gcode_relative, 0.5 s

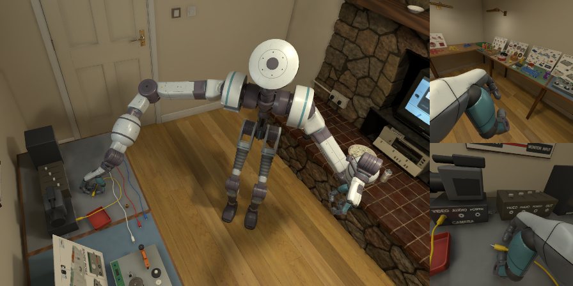R 691 -804 779, 42 13 -90, 28 -96 0, 16, tips 24 33 133, 25 85 135, 8 54 93. L 602 408 1117, 16 -56 -82, -96 -27 0, 14, tips 24 -34 133, 26 -83 135, 8 -54 93. Base. Camera 1553 66 2218, -72 -16 -68, -29 96 7

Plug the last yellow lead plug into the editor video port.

T1 G91 G1 X-0.3 Y0.2 Z0.7 A0.0 B0.0 C0.0 S9.4
T1 M100 (thumb) 1.3 6.0 0.0
T1 M100 (index) 1.5 -5.1 0.0
T2 G91 G1 X0.0 Y0.0 Z0.0 A0.0 B0.0 C0.0 S14.0
